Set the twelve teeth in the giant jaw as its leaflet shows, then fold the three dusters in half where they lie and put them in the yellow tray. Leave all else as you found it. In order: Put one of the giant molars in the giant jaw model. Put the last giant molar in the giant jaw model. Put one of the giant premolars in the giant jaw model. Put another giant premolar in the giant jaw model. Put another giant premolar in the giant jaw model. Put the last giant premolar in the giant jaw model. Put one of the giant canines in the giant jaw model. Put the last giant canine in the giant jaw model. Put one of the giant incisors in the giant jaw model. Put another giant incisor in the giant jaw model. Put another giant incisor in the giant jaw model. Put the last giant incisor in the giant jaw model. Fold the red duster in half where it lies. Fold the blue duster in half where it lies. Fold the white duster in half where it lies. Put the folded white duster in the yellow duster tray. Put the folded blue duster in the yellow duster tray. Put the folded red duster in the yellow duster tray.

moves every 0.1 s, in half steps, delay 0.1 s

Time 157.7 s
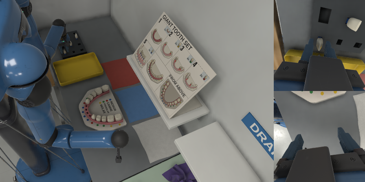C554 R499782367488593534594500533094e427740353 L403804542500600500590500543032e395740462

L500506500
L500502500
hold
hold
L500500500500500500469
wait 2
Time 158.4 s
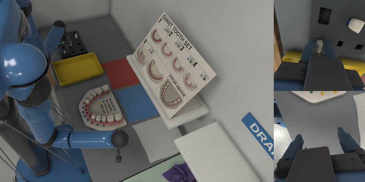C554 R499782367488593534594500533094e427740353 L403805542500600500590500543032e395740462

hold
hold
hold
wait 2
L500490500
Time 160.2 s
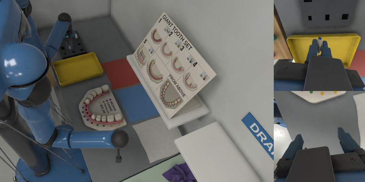C554 R499782367488593534594500533094e427740353 L417785534500600500598500519015e395740458

L563500465499534498500
L562498465499534498500
L563498465499534498500
L563500463499532498500
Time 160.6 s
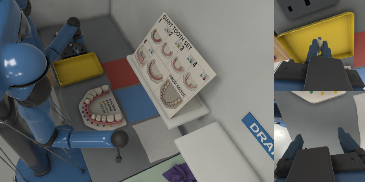C554 R499782367488593534594500533094e427740353 L431785526500600500600500492015e395740456

L560500462500532500500
L555498459498534501500
L552498458497534499500
L549498455499532498500
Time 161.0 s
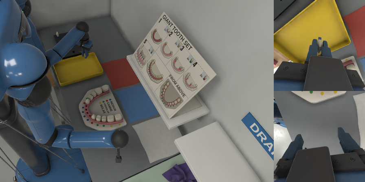C554 R499782367488593534594500533094e427740353 L445785517499600500594501467015e396740456

L546498452499534498500
L541500450500534500500
L537500447500532500500
L533498446499534498500
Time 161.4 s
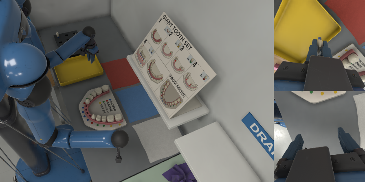C554 R499782367488593534594500533094e427740353 L455785507499600500583501444015e397740455

L528498444497534499500
L523500444498532501500
L521500444500534500500
L518498446499534498500
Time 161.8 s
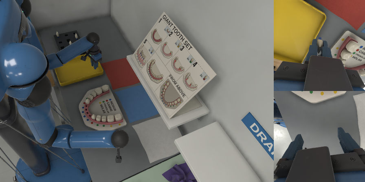C554 R499782367488593534594500533094e427740353 L462785494499600500565501424015e395741453

L514498443499532498500
L511500440498534501500
L508500439498534501500
L505500436500534500500
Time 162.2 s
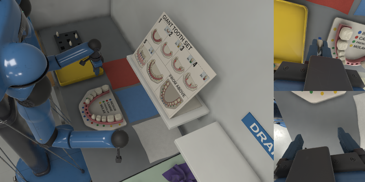C554 R499782367488593534594500533094e427740353 L465784481500600500543500410015e393741452

L501500435500532500500
L498500434497532499500
L497498432497534499500
L496498429500534500500
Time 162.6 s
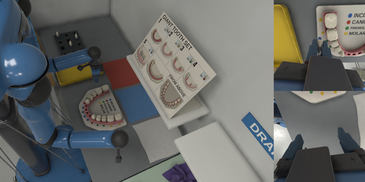C554 R499782367488593534594500533094e427740353 L466785467500600500519500402015e389740451

L493500428500534500500
L491500428498534501500
L491500428498532501500
L493500428498532501500
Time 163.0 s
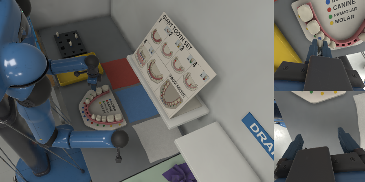C554 R499782367488593534594500533094e427740353 L465784451500600501492501400015e386740452

L493500428498534501500
L493500428498534501500
L493498428498534501500
L493498428498532501500
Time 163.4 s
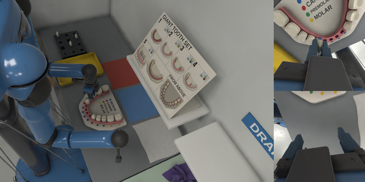C554 R499782367488593534594500533094e427740353 L463785434500600501466500406015e387740454

L492500430498532501500
L495504442500528500500
L497510454499522498500
L498518473497512499500
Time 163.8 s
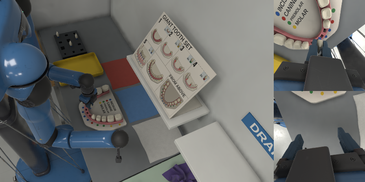C554 R499782367488593534594500533094e427740353 L462785420500600501445501417015e391741453

L499524492498504501500
L500528500
L500530500
L498530501
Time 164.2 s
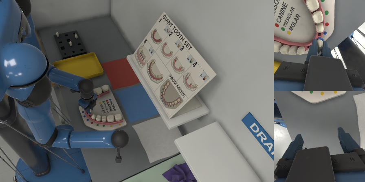C554 R499782367488593534594500533094e427740353 L462790416500600500440500420015e392741453

L500526500
L500518500
L500510500
L500504500
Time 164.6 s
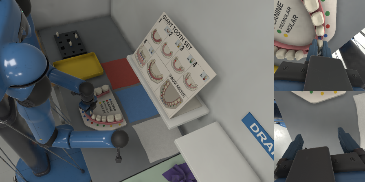C554 R499782367488593534594500533094e427740353 L461796416500600500440500420015e391741453

hold
L500500500
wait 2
L500502500
L500504500500498500500
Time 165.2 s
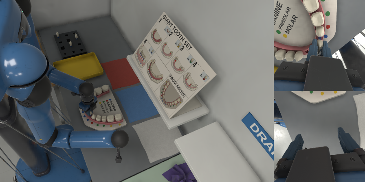C554 R499782367488593534594500533094e427740353 L462797416500600500440500420015e391741453

L498506501
L498506501
L500506500
L500506500
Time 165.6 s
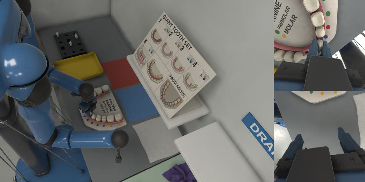C554 R499782367488593534594500533094e427740353 L461798416500600500441500419015e391741453

L500506500
L500504500
hold
L500500500
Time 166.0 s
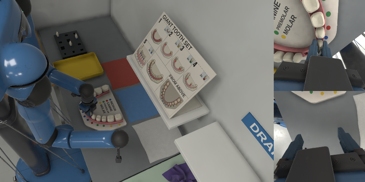C554 R499782367488593534594500533094e427740353 L461799416500600500441500419015e391741453

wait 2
L500502500
L500506500
L500510500
L500512500
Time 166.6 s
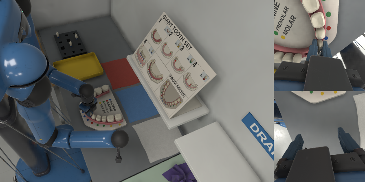C554 R499782367488593534594500533094e427740353 L461800416500600500441500419015e391741453

L500514500
L500514500
L500510500
L500506500
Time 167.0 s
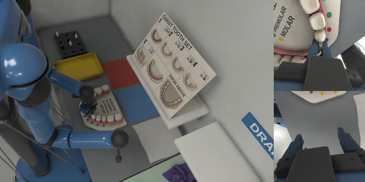C554 R499782367488593534594500533094e427740353 L461803416500600500441500419015e391741453

hold
L500506500
hold
hold
L500506500500500500515
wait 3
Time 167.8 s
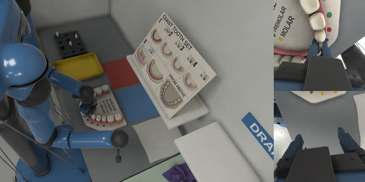C554 R499782367488593534594500533094e427740353 L461803416500600500441500419015e391741453

hold
hold
hold
hold
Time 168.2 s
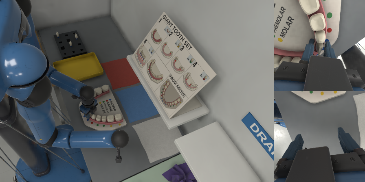C554 R499782367488593534594500533094e427740353 L462804416500600500441500419030e391741453

L500488500
L500474500
L500458500
L499446503
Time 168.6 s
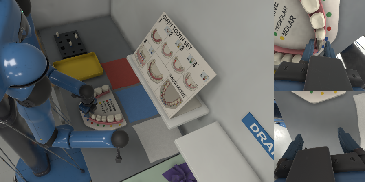C554 R499782367488593534594500533094e427740353 L461800416500600500441500419030e391741453

L500450517500492500500
L501462536500484500500
L500478556500476500500
L502494570500468500500
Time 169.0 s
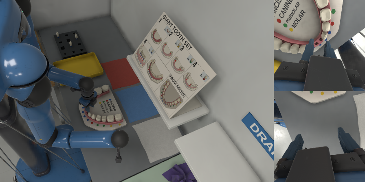C554 R499782367488593534594500533094e427740353 L462790422500600500448500415030e389740454

L501500575500466500500
L501500575501466502500
L501500575503466501500
L502500577502466499500
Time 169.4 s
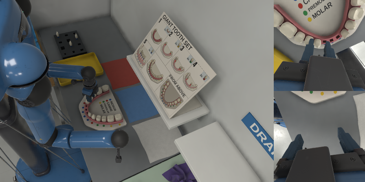C554 R499782367488593534594500533094e427740353 L462790438500600499472499404030e384740454

L502500577502466499500
L502498577502466499500
L502498577502466499500
L501500575502466499500
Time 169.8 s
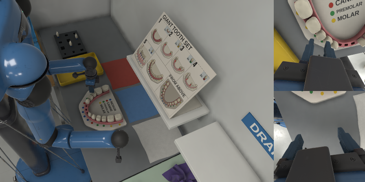C554 R499782367488593534594500533094e427740353 L462789455500600499498499400030e383740452

L501500575503466501500
L501500575501466502500
L500500573500466500500
L498498572502466499500
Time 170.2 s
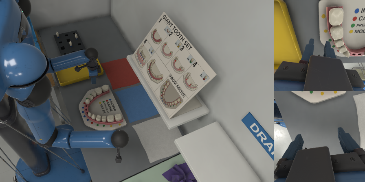C554 R499782367488593534594500533094e427740353 L462789472500600499524499403030e385740450

L495498571503466501500
L495500569503466501500
L492500568502466499500
L489498566500466500500
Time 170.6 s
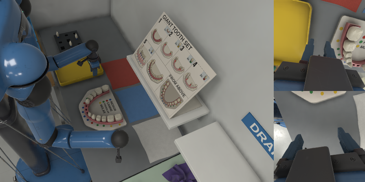C554 R499782367488593534594500533094e427740353 L461789487500600500549500413030e390740450

L488498563500466500500
L487500561503466501500
L485500562503466501500
L483500560500466500500
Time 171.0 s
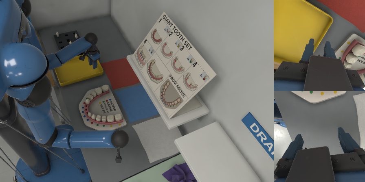C554 R499782367488593534594500533094e427740353 L458789502500600500570500429030e395741453

L478498564500466500500
L471498569503466501500
L467498571503468501500
L464500568500468500500
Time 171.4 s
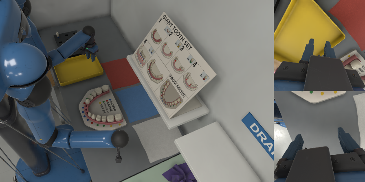C554 R499782367488593534594500533094e427740353 L452789517500600500586500449030e398740457

L461500565500466500500
L457500562501466502500
L454500559503466501500
L451500556502466499500
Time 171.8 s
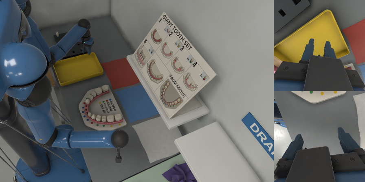C554 R499782367488593534594500533094e427740353 L443789531500600499596500474030e401740463

L448498554500466500500
L448498553501466502500
L445500551501466502500
L445500551500468500500
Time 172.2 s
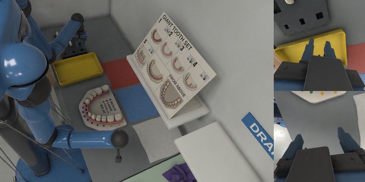C554 R499782367488593534594500533094e427740353 L431789543500600500600500500030e401739469

L445498551502468499500
L446500549501466502500
L447500551501466502500
L449500550500468500500
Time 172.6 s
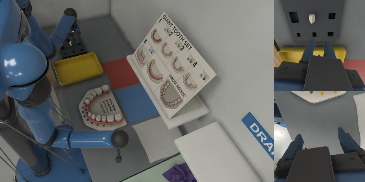C554 R499782367488593534594500533094e427740353 L419789554500600499597500526030e400737476

L458508540500474500500
L469516529503480501500
L482526515
L495532504500498500500
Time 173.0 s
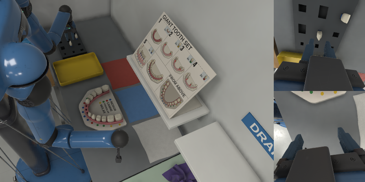C554 R499782367488593534594500533094e427740353 L410792562500600500590500543030e398735483

L499536498
L500536500
L500536500
L500532500
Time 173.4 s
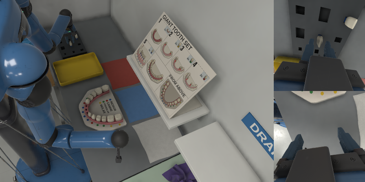C554 R499782367488593534594500533094e427740353 L410800563500600500590500543030e398735484

L500524500
L500516500
hold
hold
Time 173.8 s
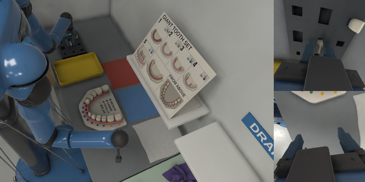C554 R499782367488593534594500533094e427740353 L410806562500600499590500543030e398734485

hold
L500500500
L500500500500500500470
hold
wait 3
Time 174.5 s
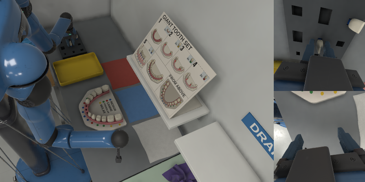C554 R499782367488593534594500533094e427740353 L410805562500600500590500543020e398734484

hold
hold
hold
L500490500
L500478500
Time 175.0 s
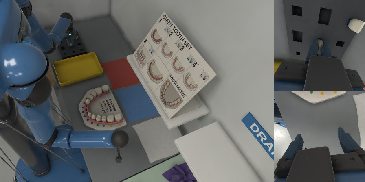C554 R499782367488593534594500533094e427740353 L410805562500600500590500543015e398734485

L499462498
L499448498
L500440500
L503440497
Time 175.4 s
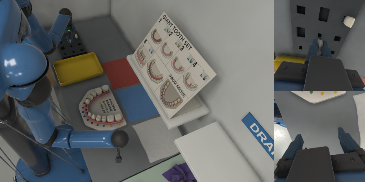C554 R499782367488593534594500533094e427740353 L410796562500600500590500543015e398735483

L517450483500502500500
L534464467500504500500
L552480452500506500500
L565492440498508501500
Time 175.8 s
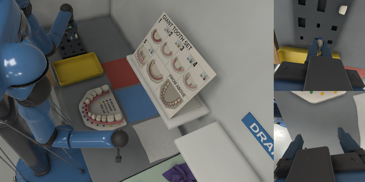C554 R499782367488593534594500533094e427740353 L415786558500600501591500541015e399736480

L570498436498510501500
L568498437500510500500
L565500436499510498500
L564500432499510498500
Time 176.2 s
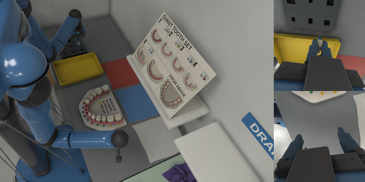C554 R499782367488593534594500533094e427740353 L431785543499600501594500535015e401738471

L560498427499508498500
L552498424499508498500
L546498420500508500500
L540500416498508501500
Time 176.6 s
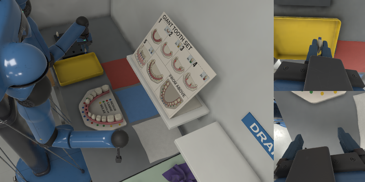C554 R499782367488593534594500533094e427740353 L443785527500600501596500528015e400740462

L532500412497510499500
L527500410499510498500
L521500410499510498500
L518500409497512499500
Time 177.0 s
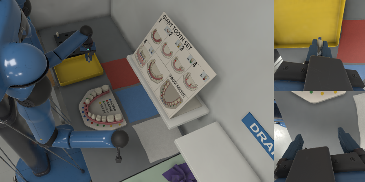C554 R499782367488593534594500533094e427740353 L451785507500600501598500521015e395741454

L513500407498512501500
L509500406498510501500
L507500407497510499500
L504500406499510498500
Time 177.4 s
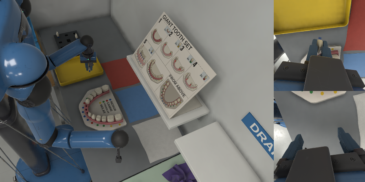C554 R499782367488593534594500533094e427740353 L454784487500600500599500513015e387740448

L502500407500508500500
L501500408498508501500
L500500406497510499500
L502500405497510499500
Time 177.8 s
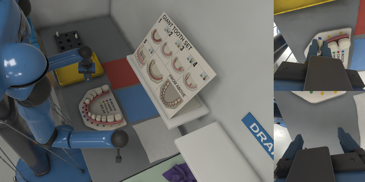C554 R499782367488593534594500533094e427740353 L454784466500600501600500505015e378739448

L502500407497508499500
L502500407498508501500
L501500409498508501500
L502502416497508499500
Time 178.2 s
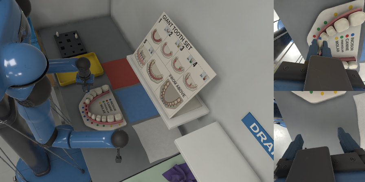C554 R499782367488593534594500533094e427740353 L454784445500600501600500498015e376739454

L502506433497506499500
L501510452498504501500
L501518474
L501526491
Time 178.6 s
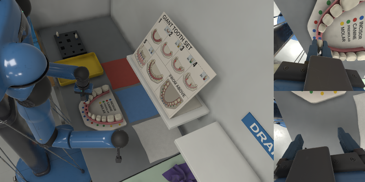C554 R499782367488593534594500533094e427740353 L454786432500600500600500494015e379739457

L501528497
L500528500
L500528500
L500526500
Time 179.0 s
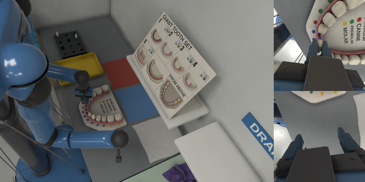C554 R499782367488593534594500533094e427740353 L454793431500600500600500494015e379739457

L500518500
L500512500
hold
hold
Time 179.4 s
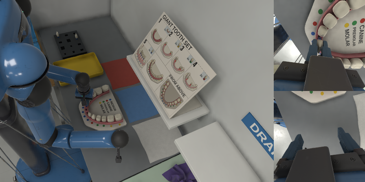C554 R499782367488593534594500533094e427740353 L455796431500600500600500494015e379739457

hold
L498502501500502500500
L498504501
L498504501
L498504501
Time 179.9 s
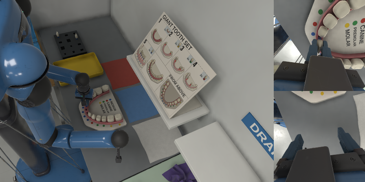C554 R499782367488593534594500533094e427740353 L454797431500600500600500494015e379739457

hold
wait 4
L500500500
L500502500
L500504500
